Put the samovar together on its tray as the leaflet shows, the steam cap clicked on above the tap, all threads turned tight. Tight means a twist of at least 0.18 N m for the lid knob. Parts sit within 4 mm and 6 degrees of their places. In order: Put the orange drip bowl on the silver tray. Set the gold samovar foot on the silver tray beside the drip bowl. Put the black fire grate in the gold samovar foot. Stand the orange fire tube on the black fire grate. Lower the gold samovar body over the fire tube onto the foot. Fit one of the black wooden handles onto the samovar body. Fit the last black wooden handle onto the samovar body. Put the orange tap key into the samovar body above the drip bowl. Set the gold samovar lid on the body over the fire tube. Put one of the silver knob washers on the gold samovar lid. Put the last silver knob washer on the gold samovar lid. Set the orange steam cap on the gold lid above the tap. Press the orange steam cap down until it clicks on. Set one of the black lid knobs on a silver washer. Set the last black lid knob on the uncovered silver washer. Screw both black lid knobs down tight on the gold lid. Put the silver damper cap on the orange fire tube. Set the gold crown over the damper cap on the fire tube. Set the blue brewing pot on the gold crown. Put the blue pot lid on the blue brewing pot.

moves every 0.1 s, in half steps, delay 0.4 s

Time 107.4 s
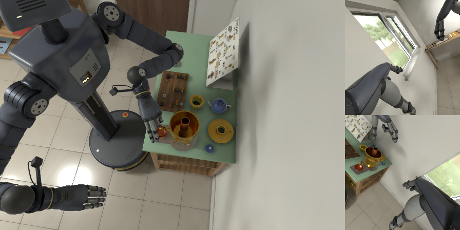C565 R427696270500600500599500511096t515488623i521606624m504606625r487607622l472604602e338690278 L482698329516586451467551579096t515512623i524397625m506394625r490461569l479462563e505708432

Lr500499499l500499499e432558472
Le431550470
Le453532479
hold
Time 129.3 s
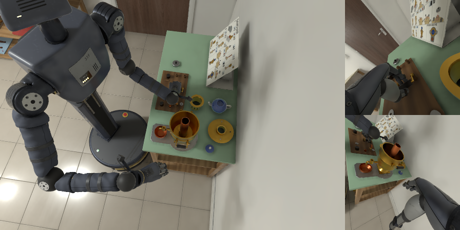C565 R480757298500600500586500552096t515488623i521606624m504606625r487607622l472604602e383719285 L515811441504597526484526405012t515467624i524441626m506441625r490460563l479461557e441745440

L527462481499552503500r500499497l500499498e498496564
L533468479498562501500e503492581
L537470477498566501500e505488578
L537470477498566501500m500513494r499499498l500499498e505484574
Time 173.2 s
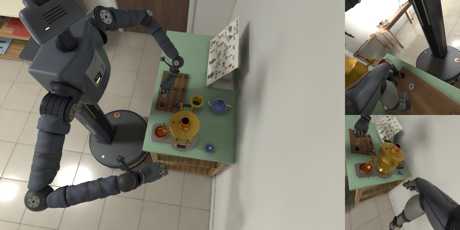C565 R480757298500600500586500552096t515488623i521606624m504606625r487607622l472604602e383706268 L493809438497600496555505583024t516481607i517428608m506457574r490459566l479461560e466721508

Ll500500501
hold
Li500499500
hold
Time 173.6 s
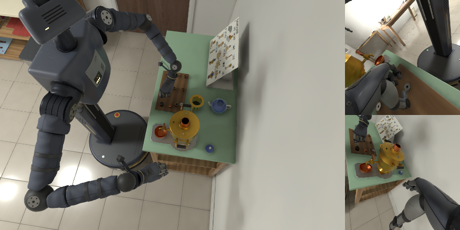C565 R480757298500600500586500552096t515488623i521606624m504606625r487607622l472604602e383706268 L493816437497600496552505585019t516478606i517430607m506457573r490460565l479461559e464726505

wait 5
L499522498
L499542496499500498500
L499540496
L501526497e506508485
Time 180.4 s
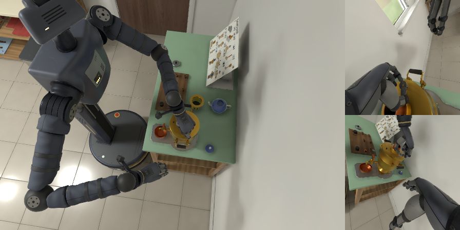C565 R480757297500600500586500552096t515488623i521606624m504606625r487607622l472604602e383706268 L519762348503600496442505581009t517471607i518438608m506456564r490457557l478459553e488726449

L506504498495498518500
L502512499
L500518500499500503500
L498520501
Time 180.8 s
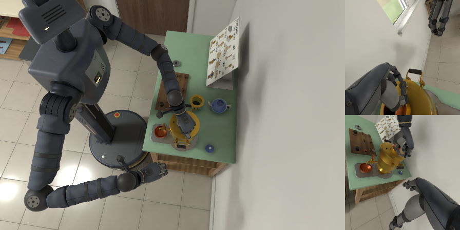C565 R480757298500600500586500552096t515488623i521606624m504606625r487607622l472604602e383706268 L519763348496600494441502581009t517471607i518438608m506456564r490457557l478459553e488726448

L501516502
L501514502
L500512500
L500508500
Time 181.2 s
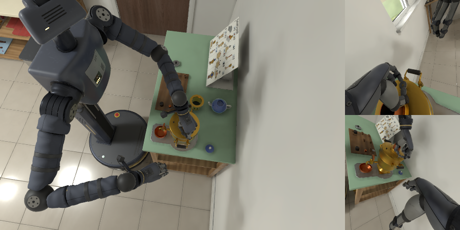C565 R480757298500600500586500552096t515488623i521606624m504606625r487607622l472604602e383706268 L519766348490599493441500581009t517471607i518438608m506456564r490457557l478459553e487727448

hold
hold
hold
hold
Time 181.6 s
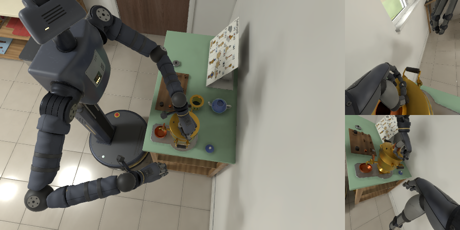C565 R480757298500600500586500552096t515488623i521606624m504606625r487607622l472604602e383706268 L519768348490599493441500581009t517471607i518438608m506456564r490457557l478459553e486728448

L500502500t500499499i500502500
Lt499500500i500501500
L501502502t500502500i500498500
Lt500503500i500497500
Lt500505501i500495500
L500494500t499508500i499491500m500501502r500500502l500500502
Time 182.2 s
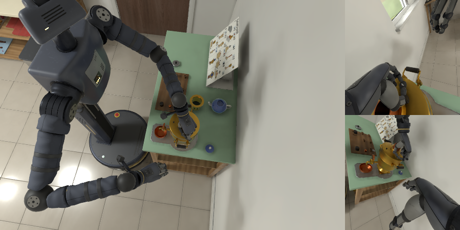C565 R480757298500600500586500552096t515488623i521606624m504606625r487607622l472604602e383706268 L519769348490599493441500581009t517471607i518438608m506456564r490457557l478459553e486728448

L499464504t499508500i499493499m500501506r500502504
L501432515500498500500t499505499m500500506r500501504l501503503
L501430548499496498500t500500499m500500506r500502506l501502503
L500450584501494497500m500500505r500501505l500500503
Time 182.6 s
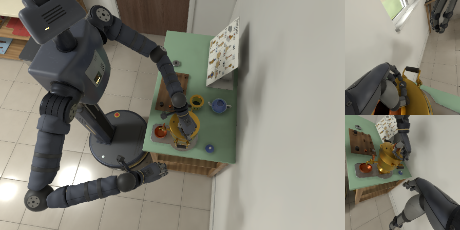C565 R480757298500600500586500552096t515488623i521606624m504606625r487607622l472604602e383706268 L520769348490599493441500581013t517474607i518435608m506456564r490457557l478459553e486728448

L502474609501494497500t500498500r500501503l500500503e499492599
L502490617501494497500r500500502
L503500619501494497500t500499500
L502502617501494497500l500500501
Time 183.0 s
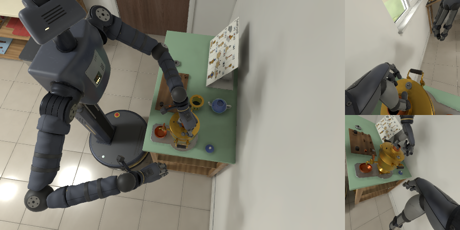C565 R480758297500600500586500552096t515488623i521606624m504606625r487607622l472604602e383706268 L520757355491599492439501579023t516480606i517428608m506456571r490459563l479461556e488725457

L501502618501494497500
L502504617501492497500
L502518615503492497500
L502538609503492497500
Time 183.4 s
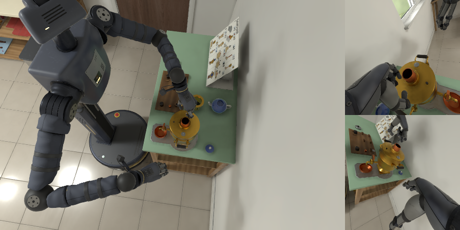C565 R480757298500600500586500552096t515488623i521606624m504606625r487607622l472604602e383706268 L521755380494600493435502576021t516479606i517428608m506457574r490460566l479461559e484724481

L502564590503492497500
L503588566503492497500e452500547
L501606542503492495500
L501614523501492496500
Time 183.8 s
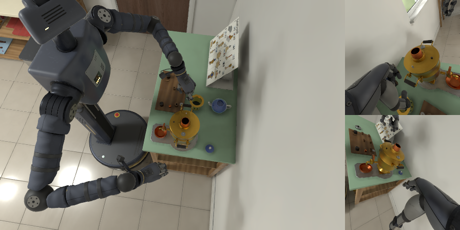C565 R480757298500600500586500552096t515488623i521606624m504606625r487607622l472604602e383706268 L521756402497600493432503573021t516478606i517428608m506457574r490460566l478461559e476721497

L499618511501492497500
L498618507503492497500
L498618507503494495500
L500612506501494496500
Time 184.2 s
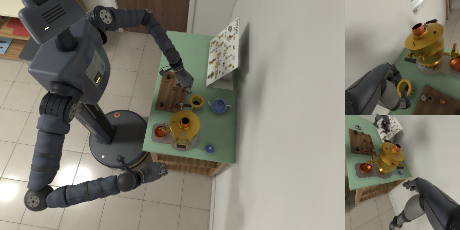C565 R480757298500600500586500552096t515488623i521606624m504606625r487607622l472604602e383706268 L522777419501600495427504568021t516478606i517428607m506457574r490460566l478461559e464724507

L499594504
L501570502501498497500
L501540502501498497500
L500514500
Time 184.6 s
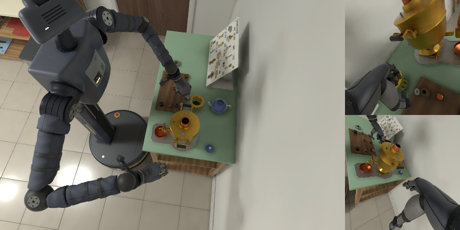C565 R480757298500600500586500552096t515488623i521606624m504606625r487607622l472604602e383706268 L522803420503600496424505564021t516478606i517428608m506457574r490460566l478461559e458734501

L500502500
hold
hold
hold
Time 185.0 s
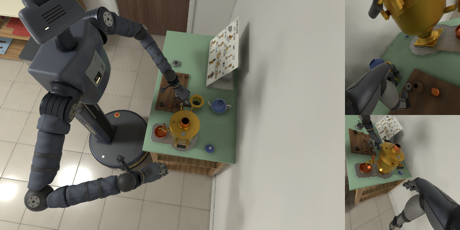C565 R480757298500600500586500552096t515488623i521606624m504606625r487607622l472604602e383706268 L522816421504600497422505563021t516478606i517428608m506457574r490460566l478461559e457738497

hold
L499522498
L500540494
L498540494
L501526497
L501514502
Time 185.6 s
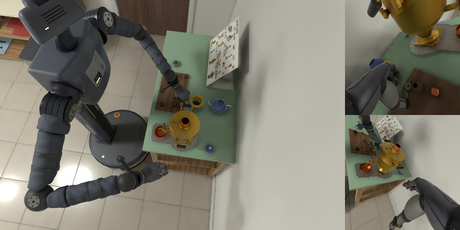C565 R480757298500600500586500552096t515488623i521606624m504606625r487607622l472604602e383706268 L522816421504600497422505563021t516478606i517428608m506457574r490460566l478461559e456739497

hold
hold
hold
Lt501496501i501505500
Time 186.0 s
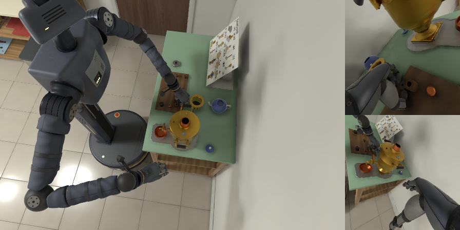C565 R480757298500600500586500552096t515488623i521606624m504606625r487607622l472604602e383706268 L522823420504600497422505563021t516478606i517428607m506457574r490460566l478461559e456741493

hold
Li500505500
L500504500i500505500
Lt500498500i500505500
Lt501497500i501505500
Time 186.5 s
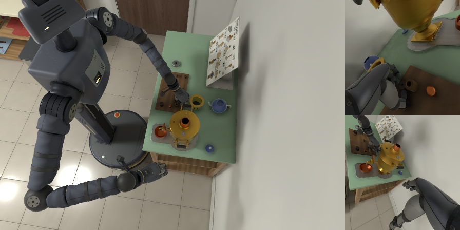C565 R480757298500600500586500552096t515488623i521606624m504606625r487607622l472604602e383706268 L522824420504600497422505563017t517476606i518432608m506457574r490460566l478461559e456741493

Lt501497501i501505500
Lt501496501i501505500
Lt500500501i500501500
Lt500498499i500502498m500500499r500500499l501500499
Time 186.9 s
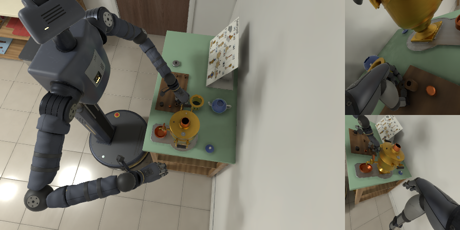C565 R480757298500600500586500552096t515488623i521606624m504606625r487607622l472604602e383706268 L522824420504600497422505563012t517474605i518437608m507457574r490460566l478461559e456741493

Lt500497499i500503498m500500497r500500497l501500497
Lt501496499i501504498
Lm500500497r500500497
Lm500500497r500500497l500500498
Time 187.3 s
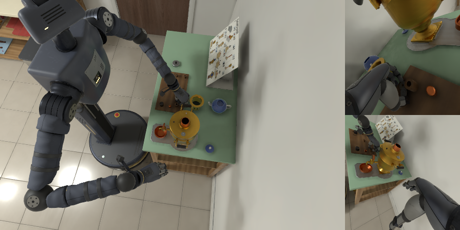C565 R480757298500600500586500552096t515488623i521606624m504606625r487607622l472604602e383706268 L522823420504600497422505563010t517473606i518439608m507457574r490460566l478461559e456741493

Lm500500497l500499498
Lm500500497r500500497l500499498
hold
L500502500m500500497r500499497l500499498
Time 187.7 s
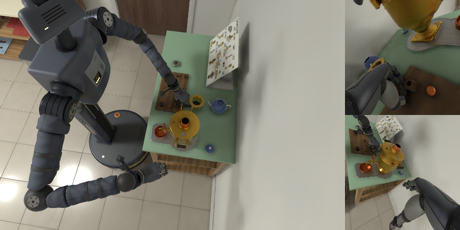C565 R480757298500600500586500552096t515488623i521606624m504606625r487607622l472604602e383706268 L522823420504600497422506563009t517471606i518438608m507457571r490460563l479461556e456741493

L500494500
L500486500
L500482500t499498498i500505498m500499499r500499499
L500472500
L501454496500496500500
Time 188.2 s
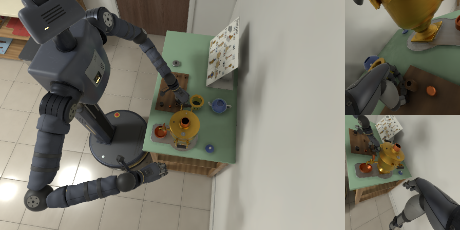C565 R480757298500600500586500552096t515488623i521606624m504606625r487607622l472604602e383706268 L522823420504600497422505563008t518471607i519438608m507456566r490459559l478459553e456741493

L501428489500490500500e504486518
L500404481501486502500
L503388478500482500500
L502384474500480500500
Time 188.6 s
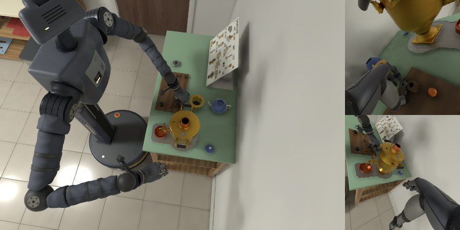C565 R480757298500600500586500552096t515488623i521606624m504606625r487607622l472604602e383706268 L522818420504600497422505563009t518470607i518437608m507456565r490458558l478459553e456740496

L500384475500480500500
L500382475500480500500
L502382474501480502500e537492473
L503384470501480502500e547492464
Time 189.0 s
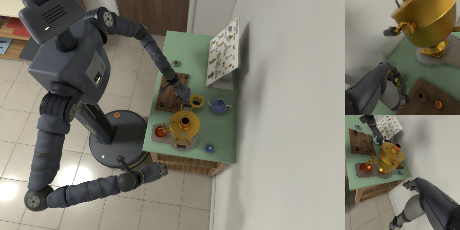C565 R480757298500600500586500552096t515488623i521606624m504606625r487607622l472604602e383706268 L522797416505600497415506553009t518470607i518437608m507456565r490458558l478459553e458737498

L503402451500478500500e551502437
L504434421500478500500
L506464395501478502500
L508486382503478501500
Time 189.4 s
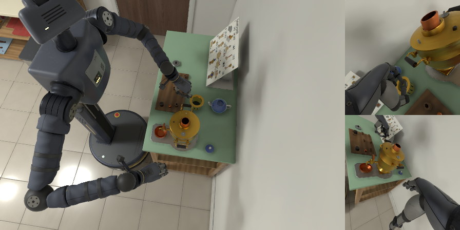C565 R480757298500600500586500552096t515488623i521606624m504606625r487607622l472604602e383706268 L522774411505600498409506541009t518470607i518437608m507456565r490458558l478459553e462737495

L506504397502482499500
L502520430499488498500
L501524464499494498500
L500516487
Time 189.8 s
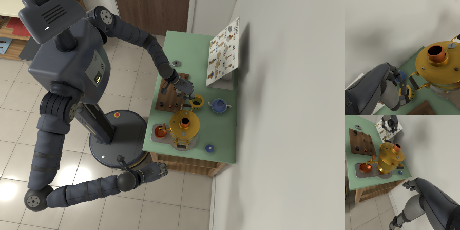C565 R480757298500600500586500552096t515488623i521606624m504606625r487607622l472604602e383706268 L523758392505600498403505523009t518470607i518437608m507456565r490458558l478459553e474739467

L501506497
hold
hold
hold
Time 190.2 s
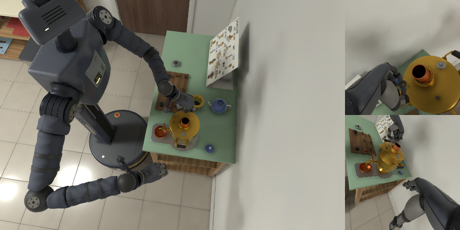C565 R480758297500600500586500552096t515488623i521606624m504606625r487607622l472604602e383706268 L524762379505600500401505516009t518470607i518437608m507456565r490458558l478459553e475740457

hold
hold
hold
L501502504492500501500
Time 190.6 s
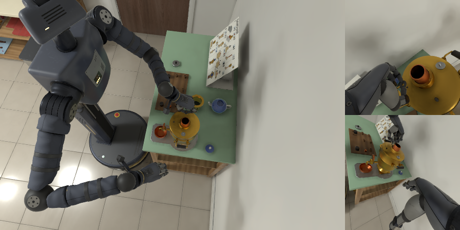C565 R480757298500600500586500552096t515488623i521606624m504606625r487607622l472604602e383706268 L524762378506600499401506516009t518470607i518437608m507456565r490458558l478459553e474741456

L502506506483500499500e488506529
L502512506
L499518504496500499500
L500520500
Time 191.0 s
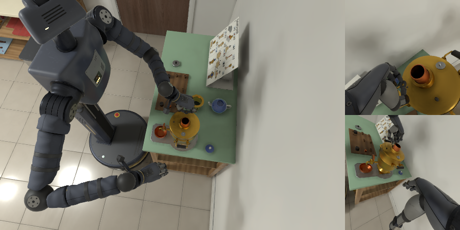C565 R480757298500600500586500552096t515488623i521606624m504606625r487607622l472604602e383706268 L524762378506600499401506516009t518470607i518437608m507456565r490458558l478459553e474741458

L501516497
R500500500 L499514498
L498512501
L499508503
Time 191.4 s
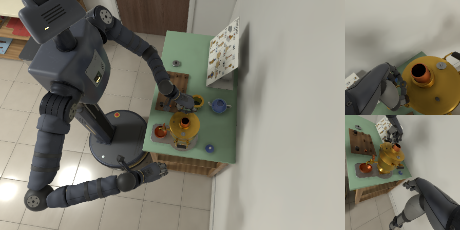C565 R480757298500600500586500552096t515488623i521606624m504606625r487607622l472604602e383706268 L524765379506599491401507516009t518470607i518437608m507456565r490458558l478459553e472742461

hold
hold
hold
L500500500t499499499i500503499
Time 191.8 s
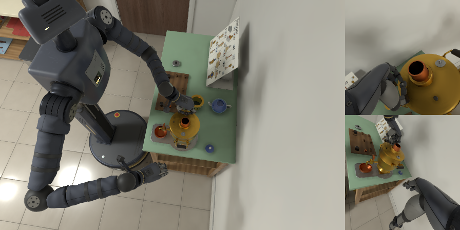C565 R480757298500600500586500552096t515488623i521606624m504606625r487607622l472604602e383706268 L524768379506599492401507516009t518470607i518437608m507456565r490458558l478459553e471743461

L500502500t499500500i500501500
Lt500502500i500498500
Lt500503500i500497500
Lt500505501i499494500
L500496500t500505500i499493499m500501505r500501504l500500502
